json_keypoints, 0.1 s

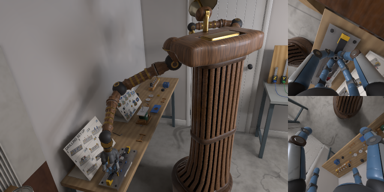R 497 -229 532, 0 0 -100, 71 71 -1, 195, tips 0 -110 179, 109 0 179, 0 109 179, -109 0 179. L -97 870 91, 0 0 -100, -44 90 0, 22, tips 0 21 179, 21 0 179, 0 -21 179, -21 0 179. Base. Camera -1193 1048 1195, 82 -35 -46, -43 -90 -8
{"right": {"points": [497.7, -228.5, 651.6, 421.2, -305.2, 532.2, 573.5, -152.9, 531.1], "thumb": [0.0, -109.6, 178.9], "index": [109.4, 0.0, 179.0], "middle": [0.0, 109.4, 179.0], "ring": [-109.4, 0.0, 179.0]}, "left": {"points": [-96.8, 869.7, 211.2, -106.3, 889.0, 91.3, -87.7, 850.8, 91.2], "thumb": [0.0, 21.0, 179.2], "index": [21.5, 0.0, 178.7], "middle": [0.2, -21.1, 178.7], "ring": [-21.1, 0.1, 178.8]}, "base": [0.0, 0.0, 0.000]}

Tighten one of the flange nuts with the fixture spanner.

{"right": {"points": [497.7, -228.8, 651.5, 421.2, -305.5, 532.1, 573.6, -153.2, 531.0]}, "left": {"points": [-96.6, 868.8, 211.3, -108.9, 886.5, 91.4, -83.3, 852.5, 91.3], "thumb": [0.0, 20.9, 179.2], "index": [21.4, 0.0, 179.4], "middle": [0.2, -21.5, 178.9], "ring": [-21.5, 0.1, 179.0]}}
